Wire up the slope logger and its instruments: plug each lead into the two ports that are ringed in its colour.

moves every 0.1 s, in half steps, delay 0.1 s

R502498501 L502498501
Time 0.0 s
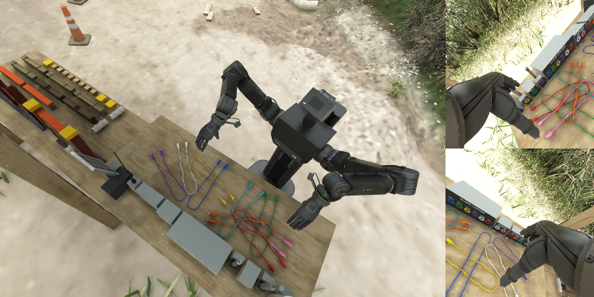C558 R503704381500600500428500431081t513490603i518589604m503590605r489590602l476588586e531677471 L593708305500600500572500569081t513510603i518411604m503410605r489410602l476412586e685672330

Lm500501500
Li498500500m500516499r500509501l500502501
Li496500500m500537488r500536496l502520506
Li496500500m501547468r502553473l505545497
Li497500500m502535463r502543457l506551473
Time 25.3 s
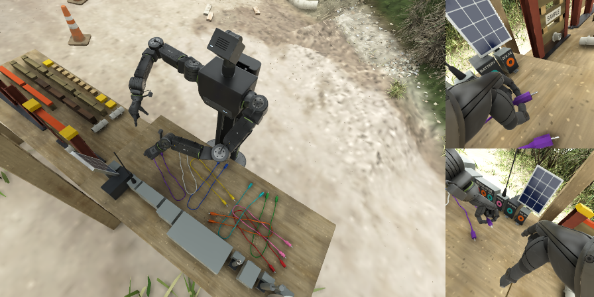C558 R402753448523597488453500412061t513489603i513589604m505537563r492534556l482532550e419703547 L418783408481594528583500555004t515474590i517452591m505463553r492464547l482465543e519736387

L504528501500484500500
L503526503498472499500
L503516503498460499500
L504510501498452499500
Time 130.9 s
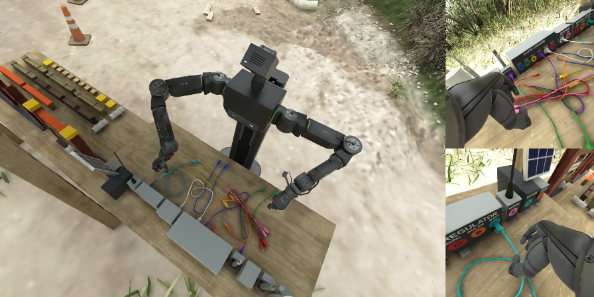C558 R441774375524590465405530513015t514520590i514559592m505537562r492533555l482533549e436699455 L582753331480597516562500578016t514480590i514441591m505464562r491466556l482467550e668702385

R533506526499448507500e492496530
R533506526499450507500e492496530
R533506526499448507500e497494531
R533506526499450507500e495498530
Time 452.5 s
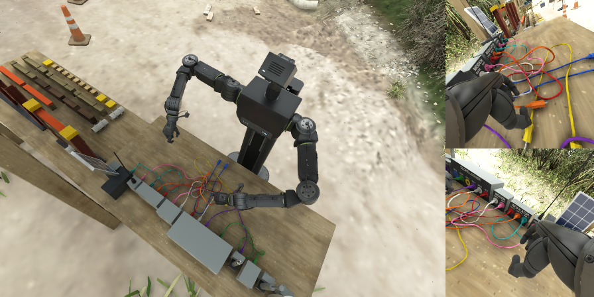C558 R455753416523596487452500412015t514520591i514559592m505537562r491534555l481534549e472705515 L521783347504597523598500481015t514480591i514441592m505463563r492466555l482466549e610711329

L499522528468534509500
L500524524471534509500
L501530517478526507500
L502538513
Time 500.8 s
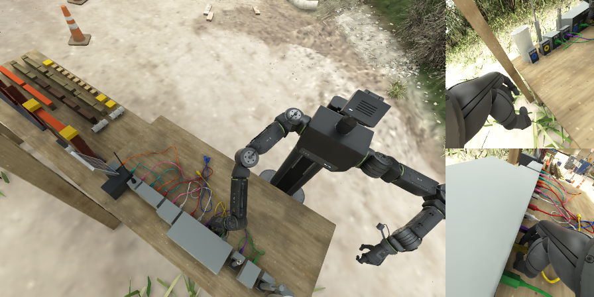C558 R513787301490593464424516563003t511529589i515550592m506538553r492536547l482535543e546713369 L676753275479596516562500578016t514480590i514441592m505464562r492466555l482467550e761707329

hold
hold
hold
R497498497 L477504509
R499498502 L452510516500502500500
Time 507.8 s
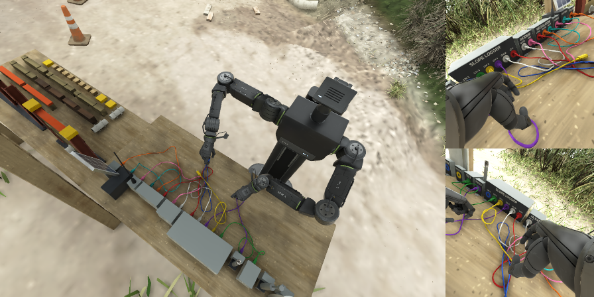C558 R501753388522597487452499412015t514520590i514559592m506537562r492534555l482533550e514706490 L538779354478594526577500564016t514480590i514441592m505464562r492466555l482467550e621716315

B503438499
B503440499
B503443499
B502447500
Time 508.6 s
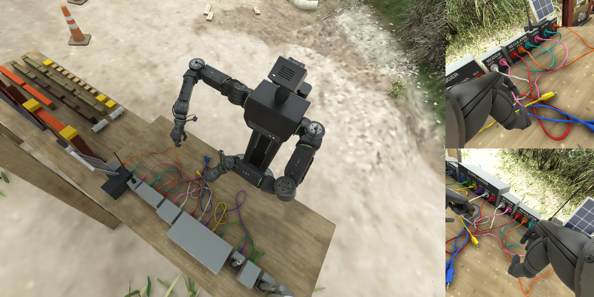C558 R462753412523597487452499412015t514520590i514559592m506537562r492534555l482533550e478705512 L500779377478594526577500564016t514480590i514441592m505464562r492466555l482467550e585716336

B500485500
hold
hold
hold
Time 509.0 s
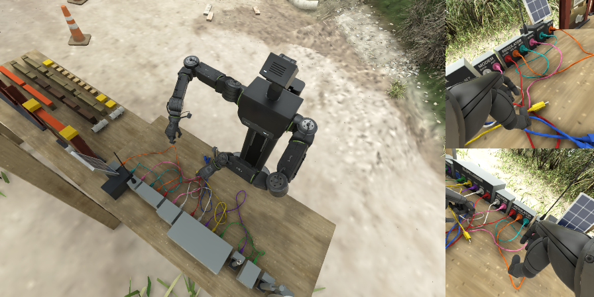C558 R458753415523597487452499412015t514520590i514559592m506537562r492534555l482533550e474705514 L495779380478594526577500563016t514480590i514441592m505464562r492466555l482467550e582716338

hold
R499500502501500498500
hold
hold
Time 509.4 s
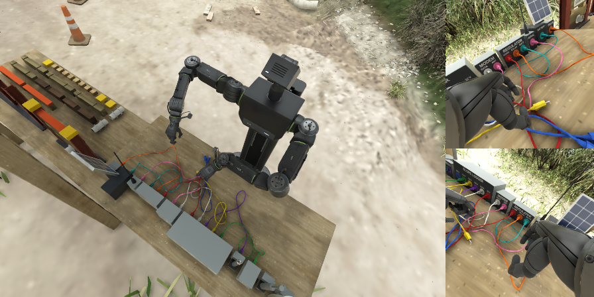C558 R458753414523597487452500412015t514520590i514559592m506537562r492534555l482533550e474705514 L495779380478594526577500563016t514480590i514441592m505464562r492466555l482467550e581716339

hold
L503500500
L495508506497502497500
L487522512494502495500
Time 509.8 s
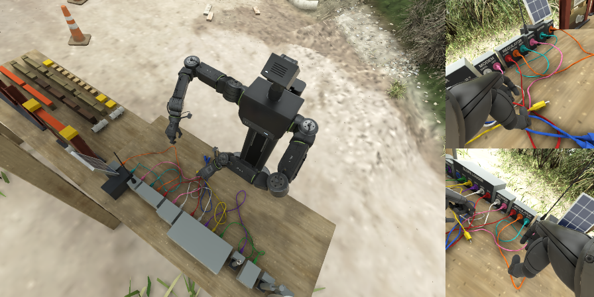C558 R458753414523597488452500412015t514520590i514559592m506537562r492534555l482533550e474705514 L495779380478594526577500563016t514480590i514441592m505464562r492466555l482467550e581716339

L475546523489504491500
L468564528485506490500
L473566525487504491500e452530546
L485556514e467526535
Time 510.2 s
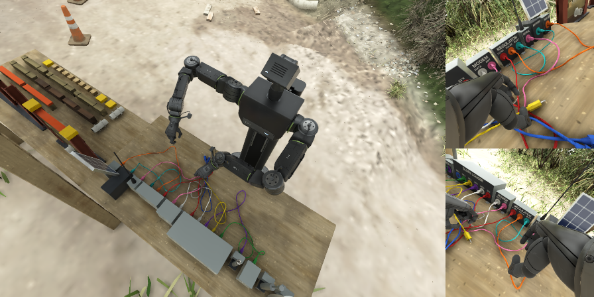C558 R458753414523597488452500412015t514520590i514559592m506537562r492534555l482533550e474705514 L491786383484596521579500562016t514480590i514441592m505464562r492466555l482467550e574720345

L498546506
L502538501
L503530500
L502520501
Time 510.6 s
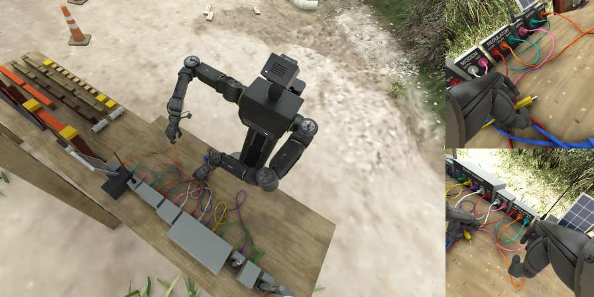C558 R458753414523597488452500412015t514520590i514559592m506537562r492534555l482533550e474705514 L490793384485597519579500561016t514480590i514441592m505464562r492466555l482467550e572723347

L503512500
hold
L503502500
hold
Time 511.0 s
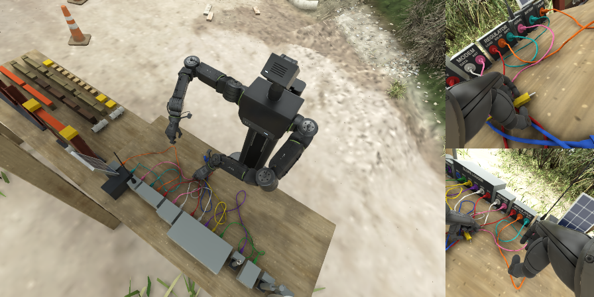C558 R458753414523597488452500412015t514520590i514559592m506537562r492534555l482533550e474705514 L490796384485597519579500561016t514480590i514441592m505464562r492466555l482467550e572725348

Lt500497500i500503500
Lt500495500i500505500
Li500505500
Li500505500
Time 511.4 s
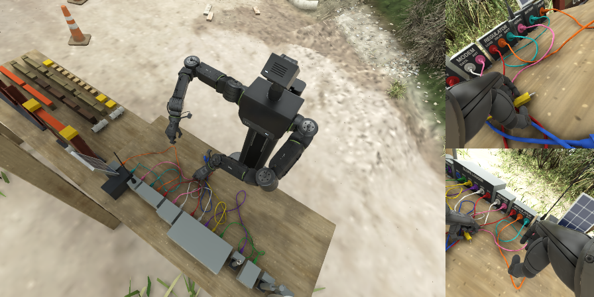C558 R458753414523597488452500412015t514520590i514559592m506537562r492534555l482533550e474705514 L490796384485597519579500561012t514478591i514444592m505464562r492466555l482467550e572725348

Li501505500
Lt500497500i501505500
Lt500497500i501505500
Li500501500
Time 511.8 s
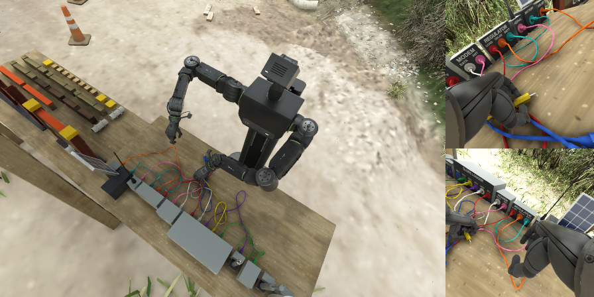C558 R458753414523597488452500412015t514520590i514559592m506537562r492534555l482533550e474705514 L490796384485597519579500561007t514476591i515450592m505464562r492466555l482467550e572725348

Lt501491496i502509495m500500499r500500499l500500499
Lt502481490i504518488m500500497r500500497l501500498
Lt503476485i505523482
Lm500500497l501499498
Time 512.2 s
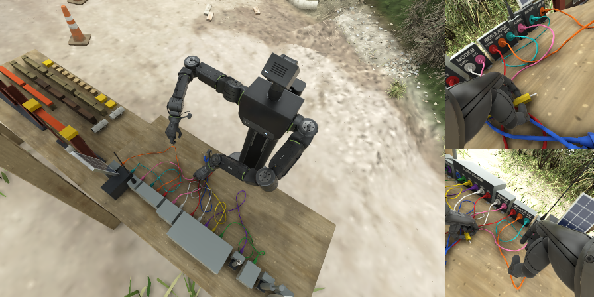C558 R458753414523597488452500412015t514520590i514559592m506537562r492534555l482533550e474705514 L490796384485597519579500561004t515474590i516452592m506463561r492466554l482467549e572725348

Lm500500497r500500498l501500498
Lt503476485r500500498l500500498
Lm500500497r499500498l500500498
hold
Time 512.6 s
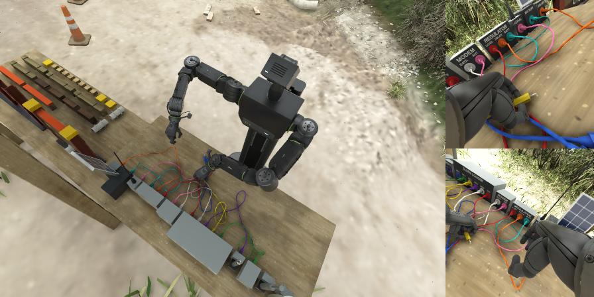C558 R458753414523597488452500412015t514520590i514559592m506537562r492534555l482533550e474705514 L490796384485597519579500561003t514473590i515452591m506463557r492466551l483467546e572725348

Lt504476485i505523483m500500498r500500498l500500498
hold
Lt504476484m500499498r500499498l500499499
L502500501
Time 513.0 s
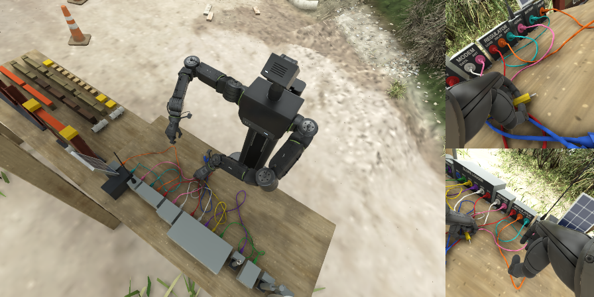C558 R458753414523597488452500412015t514520590i514559592m506537562r492534555l482533550e474705514 L490796384485597519579500561003t514473590i516452592m506463554r492466549l482467544e572725348

L502498501
L502492501
L503480500i505524481r500499499l500499499
L503466500
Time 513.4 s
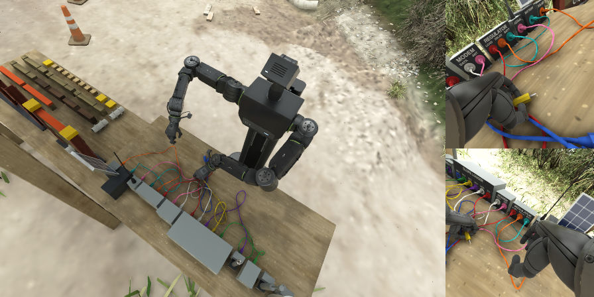C558 R458753414523597488452500412015t514520590i514559592m506537562r492534555l482533550e474705514 L490796384485597519579500561003t514473590i516452592m506462553r492465548l482466544e572725348

L503454500
L503444500e498462487
L503440503
L503444503
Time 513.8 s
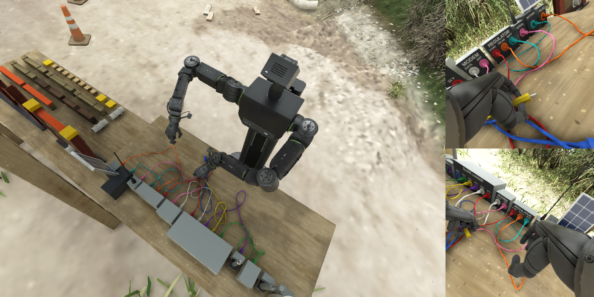C558 R458753414523597488452500412015t514520590i514559592m506537562r492534555l482533550e474705514 L490789384485597519579500561003t514473590i516452592m506462553r492464547l482465543e572720346

L503454503
L503470500
L503484500
hold
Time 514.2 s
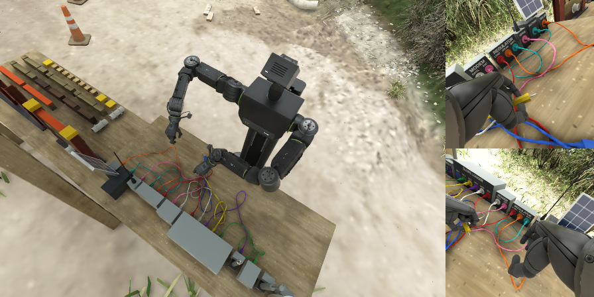C558 R458753414523597488452500412015t514520590i514559592m506537562r492534555l482533550e474705514 L490782384485597519579500561003t514473590i516452592m506462553r492464547l482465543e572717345

hold
hold
L516488485501492498500
L531476464503482497500
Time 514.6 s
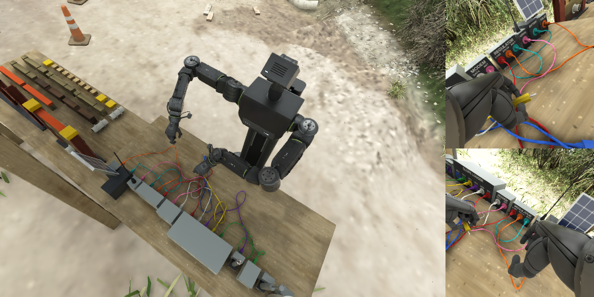C558 R458753414523597488452500412015t514520590i514559592m506537562r492534555l482533550e474705514 L490782383485597519579500562003t514473590i516452592m506462553r492464547l482465543e572716345

L552460437505468497500e545472460
L568450419507458495500e556464453
L580450405507452495500e567458450
L585454399508450494500e568440453
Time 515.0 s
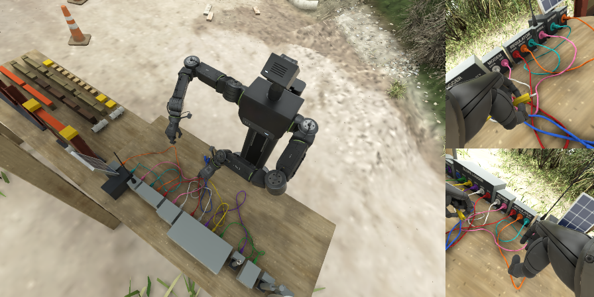C558 R458753414523596488452500412015t514520590i514559592m506537562r492534555l482533550e474705514 L499775372483597519565496576003t514473590i516452592m506462553r492464547l482465543e581712338

L590470396508448494500e571426455
L595484394510448495500e572438462
L597496394510448495500e577446466
L599502392510448495500e579460470
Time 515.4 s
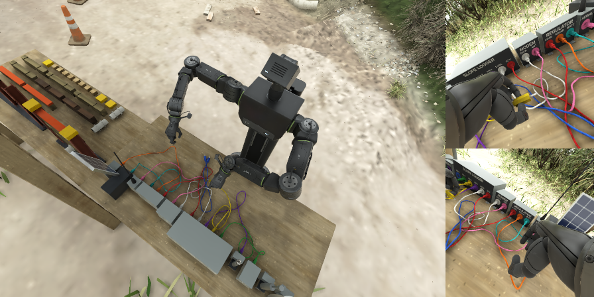C558 R458753414523596488452500412015t514520590i514559592m506537562r492534555l482533550e474705514 L513771356481596519542491590003t514473590i516452592m506462553r492464547l482465543e593702331

L599506392510446498500e585468476
L599508392510446498500
L597508394510446498500
L597506394510448498500e593498488
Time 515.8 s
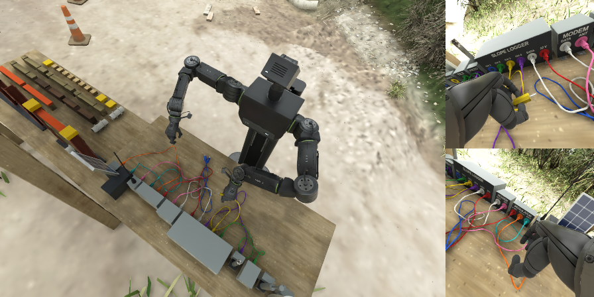C558 R458753414523596488452500412015t514520590i514559592m506537562r492534555l482533550e474705514 L528772339476595518514485598003t514473590i516452592m506462553r492464547l482465543e607699328

L599506395508448499500e592500492
L599508395510448501500e590498496
L597508394510448501500e588504499
L596508395509448502500e582504503
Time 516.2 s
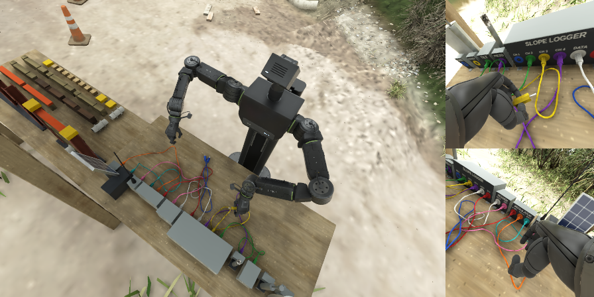C558 R458753414523596488452500412015t514520590i514559592m506537562r492534555l482533550e474705514 L543774323471594516486479597003t514473590i516452592m506462553r492464547l482465543e622699327

L596506395509448502500e577504506
L596506395507448504500e569502509
L596506395507448504500e563502510
L596508395509448505500e556506512
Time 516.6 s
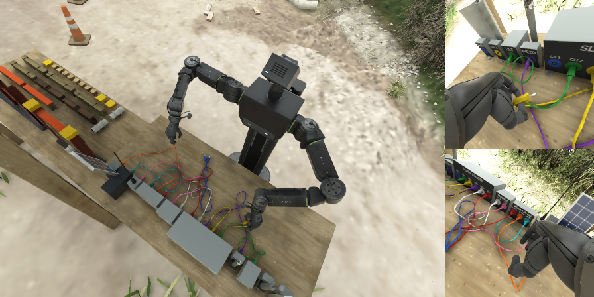C558 R458753414523597488452500412015t514520590i514559592m506537562r492534555l482533550e474705514 L558775306465593512460474588003t514473590i516452592m506462553r492464547l482465543e633699328

L596508395509448505500e549504511
L596506395508448507500e539506510
L598506397506448505500
L596508395505448507500
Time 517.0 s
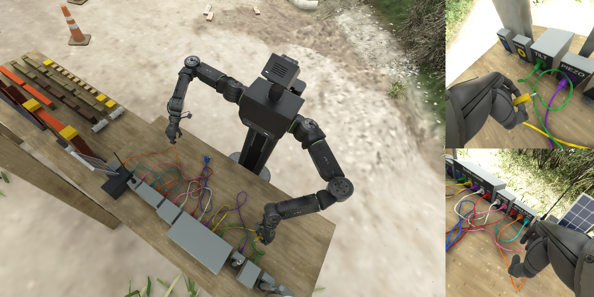C558 R458753414523597488452500412015t514520590i514559592m506537562r492534555l482533550e474705514 L573776289460591506438469572003t514473590i516452592m506462553r492464547l482465543e641700330

L593514396505448507500
L583522398505448507500
L558536412503456505500
L529548430502464504500
